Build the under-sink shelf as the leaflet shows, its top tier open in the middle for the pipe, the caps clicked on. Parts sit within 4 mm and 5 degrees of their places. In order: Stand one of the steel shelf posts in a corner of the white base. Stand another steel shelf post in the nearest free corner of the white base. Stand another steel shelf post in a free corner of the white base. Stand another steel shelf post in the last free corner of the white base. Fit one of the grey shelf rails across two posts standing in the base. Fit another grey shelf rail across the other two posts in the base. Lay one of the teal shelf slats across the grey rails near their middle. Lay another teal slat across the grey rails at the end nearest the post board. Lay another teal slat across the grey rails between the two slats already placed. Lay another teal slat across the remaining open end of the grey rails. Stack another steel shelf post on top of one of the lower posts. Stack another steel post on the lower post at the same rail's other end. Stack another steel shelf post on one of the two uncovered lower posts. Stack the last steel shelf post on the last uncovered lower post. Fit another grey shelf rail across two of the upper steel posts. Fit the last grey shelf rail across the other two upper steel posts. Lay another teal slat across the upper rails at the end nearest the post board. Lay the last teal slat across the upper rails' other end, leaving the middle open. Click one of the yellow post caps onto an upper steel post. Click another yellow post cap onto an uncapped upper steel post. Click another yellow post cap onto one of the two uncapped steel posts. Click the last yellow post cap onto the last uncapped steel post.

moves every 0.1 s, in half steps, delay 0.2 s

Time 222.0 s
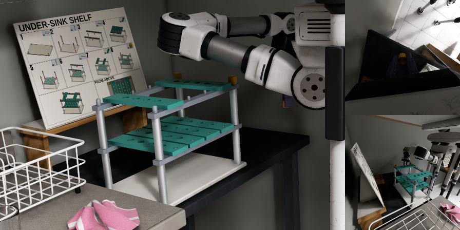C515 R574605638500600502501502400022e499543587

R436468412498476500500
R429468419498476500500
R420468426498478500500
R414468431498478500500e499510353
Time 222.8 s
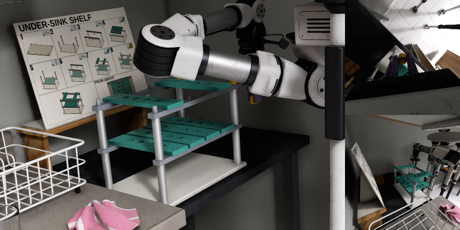C515 R545591604500600501533501406022e490545532

R432472413498480500500e577484355
R436472410498480500500e591482368
R433472415498480500500e596482383
R427470419500480500500e602474403
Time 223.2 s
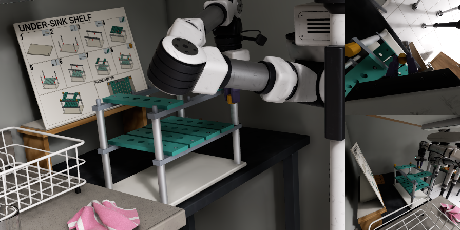C515 R529586586500600501546501411022e501547502

R422470426500478500500e589478428
R416470432498478500500e565486453
R409470441498478500500e543488473
R404470448498480502500e525492485
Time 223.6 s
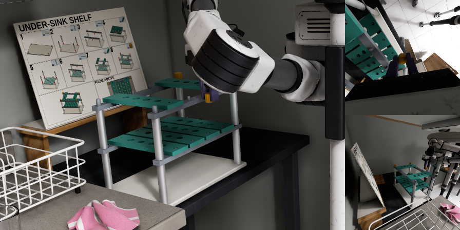C515 R514579569500600501559501419022e521544481

R400474452498480502500e508496495
R403482460498482502500e506480503
R420496470498486500500e511468507
R444506482500490502500e505482506
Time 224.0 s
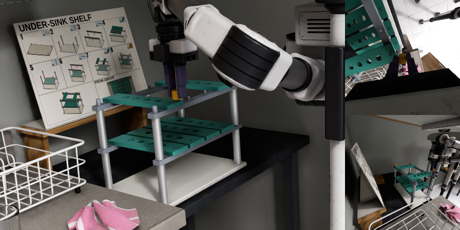C515 R494573557500600500570500429022e528542477

R467508491500494502500e498494504
R486504497e496498502
hold
hold
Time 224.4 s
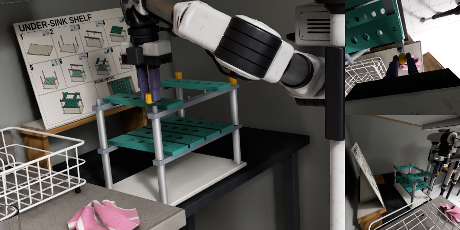C515 R482573552500600500576500435022e529538478

hold
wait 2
R500500502
R502502504
R505504508
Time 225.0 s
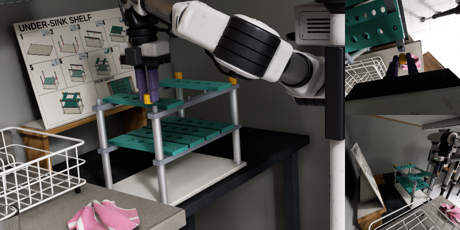C515 R481573552500600500576500435022e529538478

R507504509
R507504507
R507504507
R507504507
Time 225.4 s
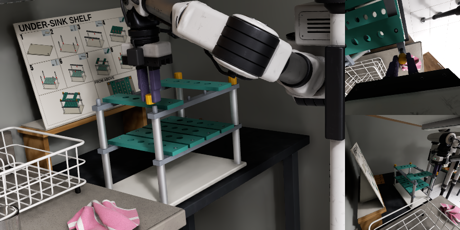C515 R482574553500600500576500435022e528538478

R507506507
R504510504
R502512502
R500512500
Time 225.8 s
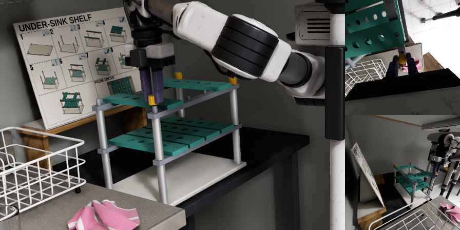C515 R484575555500600500576500435022e528538478

R498510500
R500510500
R500512500
R500512500
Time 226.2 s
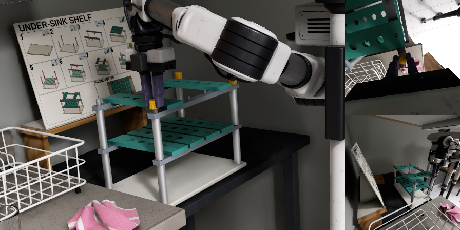C515 R484578555500600500576500435022e528539478

R500508500
hold
R500502500
hold
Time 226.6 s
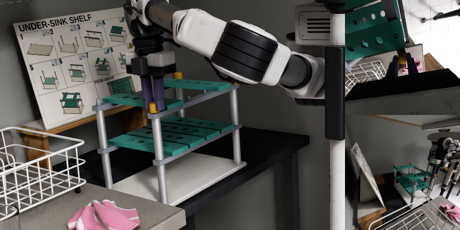C515 R484580555500600500576500435022e527540478

hold
R500506500
R500512500
R500518500
R500524500
R500526500
hold
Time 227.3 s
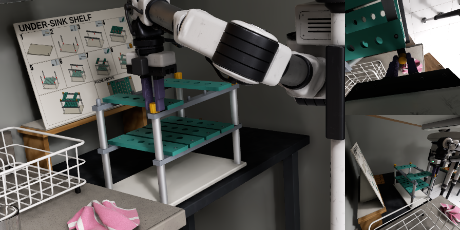C515 R484580555499600500576501435022e527540478

R498514500
R498502500
R500498500
R500496500
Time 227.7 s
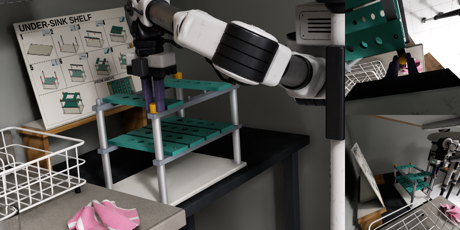C515 R484580555500600500576500435022e527541478

hold
hold
R500500500500500500514
hold
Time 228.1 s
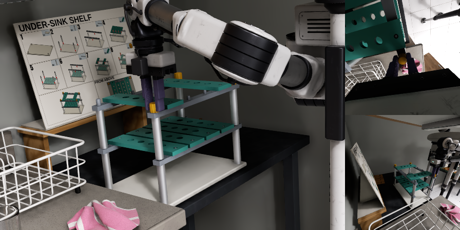C515 R484580555500600500576500435022e527540478

hold
hold
hold
hold
hold
